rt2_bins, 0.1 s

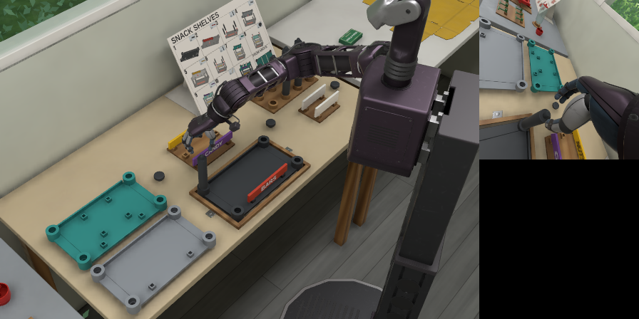R 534 15 199, 0 0 -100, 88 48 0, 40, tips 13 13 104, 20 65 105, 6 66 105, -8 34 55, -18 33 50. Base. Camera -23 1121 1405, 26 -65 -71, -93 -38 1

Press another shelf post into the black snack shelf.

0 128 128 129 128 128 129 127 128 128 128 128 128 128 128 128 128 128 128 128 128 128 128 128 128 128
